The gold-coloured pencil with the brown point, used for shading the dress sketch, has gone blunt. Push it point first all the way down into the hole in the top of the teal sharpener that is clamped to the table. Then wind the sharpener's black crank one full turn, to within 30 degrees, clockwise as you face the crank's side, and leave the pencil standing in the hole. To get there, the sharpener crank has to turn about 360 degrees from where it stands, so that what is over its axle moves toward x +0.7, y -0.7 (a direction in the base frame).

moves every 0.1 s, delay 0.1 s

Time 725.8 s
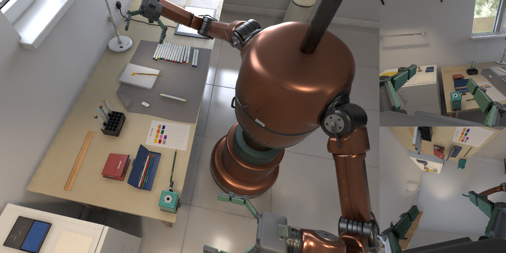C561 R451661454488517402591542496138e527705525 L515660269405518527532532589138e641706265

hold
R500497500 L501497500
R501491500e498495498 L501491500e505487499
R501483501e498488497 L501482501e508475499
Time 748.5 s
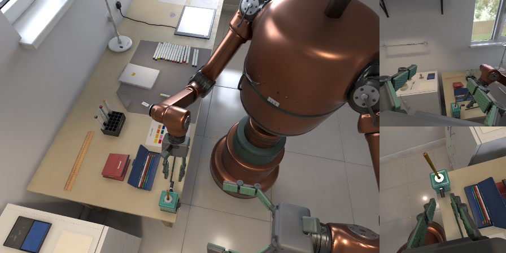C561 R485720321490589455402500520045e515704423 L515630269405518527532532589138e648667264

R509467539
R508472535
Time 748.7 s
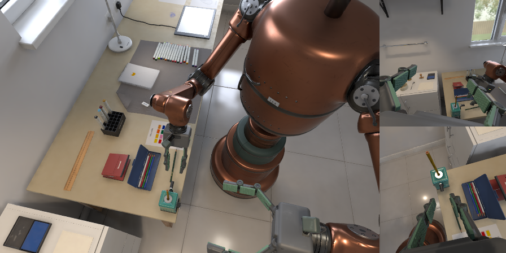C561 R486714327490589455402500520045e514704426 L515630269405518527532532589138e648667264

R506480527
R503487517
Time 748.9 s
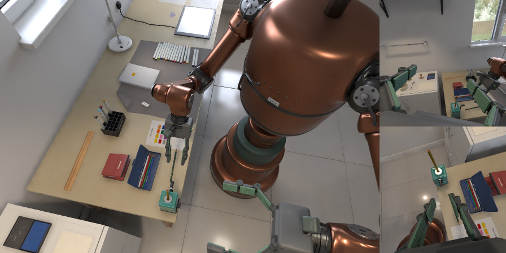C561 R488709333490589455402500520045e513704429 L515630269405518527532532589138e648667264

hold
hold
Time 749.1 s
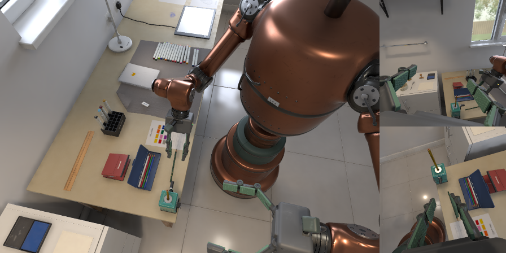C561 R488707336490589455402500520045e512704431 L515630269405518527532532589138e648667264

hold
hold
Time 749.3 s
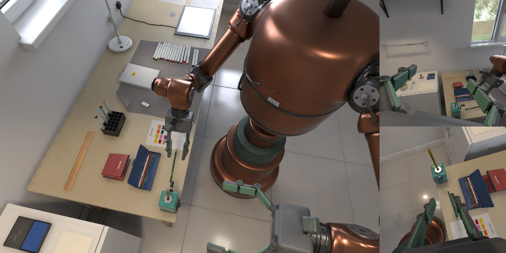C561 R488707336491589455402500520045e512704431 L515630269405518527532532589138e648667264

hold
hold
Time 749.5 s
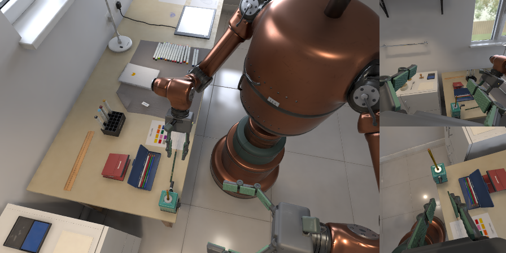C561 R488707336491589456402500520045e512704431 L515630269405518527532532589138e648667264

hold
hold
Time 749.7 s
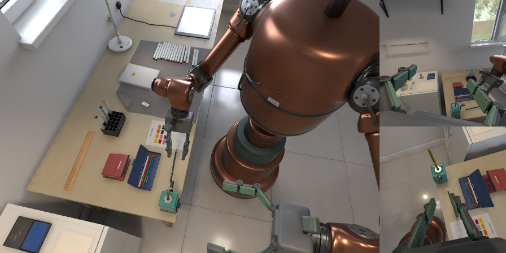C561 R488707336491589456402500520045e512704431 L515630269405518527532532589138e648667264

hold
hold
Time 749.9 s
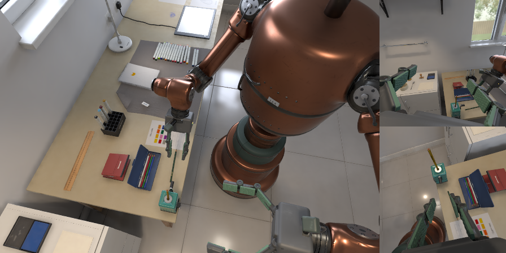C561 R488707336491589456402500520045e512704431 L515630269405518527532532589138e648667264

done
